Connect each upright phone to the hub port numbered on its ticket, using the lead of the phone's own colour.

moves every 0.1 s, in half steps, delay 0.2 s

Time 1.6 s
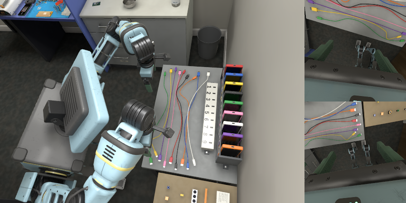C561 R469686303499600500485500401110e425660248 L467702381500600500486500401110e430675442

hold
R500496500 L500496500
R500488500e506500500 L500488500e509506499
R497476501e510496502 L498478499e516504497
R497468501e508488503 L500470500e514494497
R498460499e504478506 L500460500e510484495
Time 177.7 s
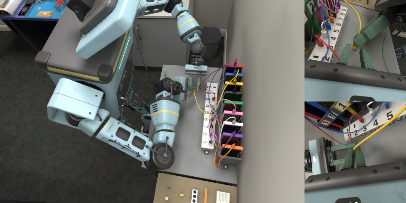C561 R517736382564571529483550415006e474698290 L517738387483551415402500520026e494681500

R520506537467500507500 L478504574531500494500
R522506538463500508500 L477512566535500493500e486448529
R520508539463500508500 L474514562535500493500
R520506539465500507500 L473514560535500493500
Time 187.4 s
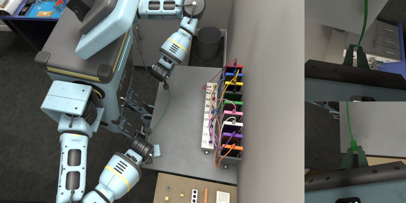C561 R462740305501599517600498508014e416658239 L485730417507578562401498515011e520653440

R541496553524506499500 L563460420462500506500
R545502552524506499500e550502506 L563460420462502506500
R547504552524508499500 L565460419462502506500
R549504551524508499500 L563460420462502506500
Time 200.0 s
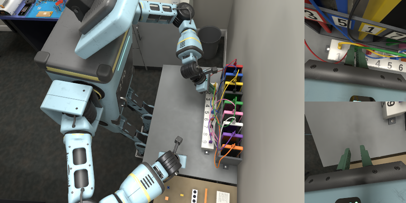C561 R487741299507594533598500479026e426660240 L544748385557581488479500402006e510687467

L498502502
hold
hold
L498496500e504490497
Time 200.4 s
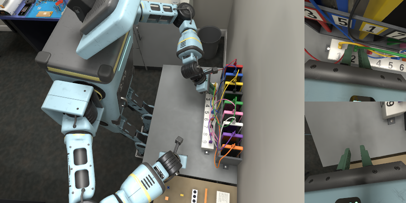C561 R488741299507594533598500479026e426660240 L543749385556582488479500402017e510687467

L490474502
L474452503500500498500
L449448510
L430452516500500498500
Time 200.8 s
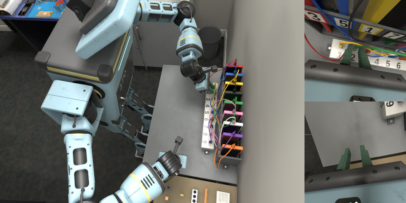C561 R488741299507594533598500479026e426660240 L541743386556582488479500402017e511684468

L418462531502506500500e496490529
L417470545502514502523e491484547
L439478563505524503500e477472576
R500500500 L461486579507532503500e461460602
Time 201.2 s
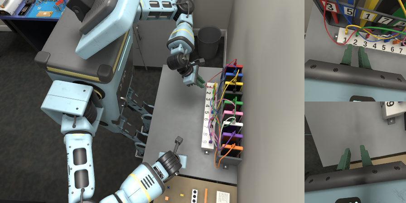C561 R488741299507594533598500479026e426660240 L526735390556581486476500403017e510683472

L476490584507534503500e448450615
L483496585505536505500e433450612
L490496582507536505500e426446607
L493500577507534505500
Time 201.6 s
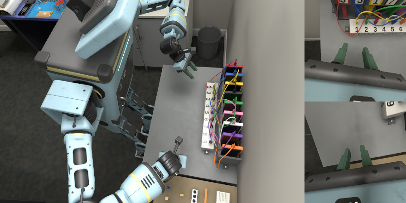C561 R488741299507594533598500479026e426660240 L518731409549583475451503413040e498672499

L497498547503522504500
hold
hold
hold
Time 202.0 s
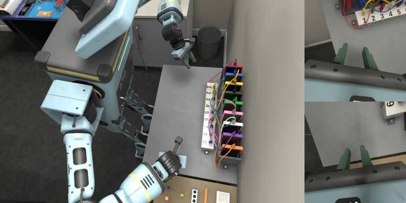C561 R488741299507594533598500479026e426660240 L517731420543585470437504422040e487666511

hold
hold
hold
hold
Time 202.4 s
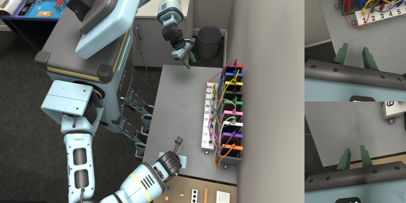C561 R488741299507594533598500479026e426660240 L517731420543585470437504422040e487666511

hold
hold
hold
hold
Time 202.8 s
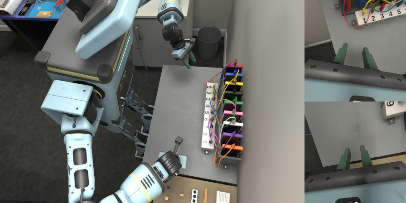C561 R488741299507594533598500479026e426660240 L517731420543585470437504422040e487666511

hold
hold
hold
hold
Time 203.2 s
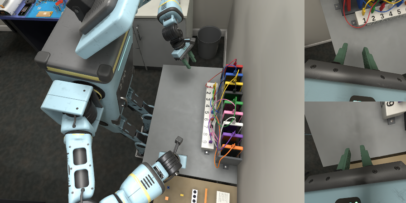C561 R488741299507594533598500479026e426660240 L517731420543585470437504422040e487666511

done
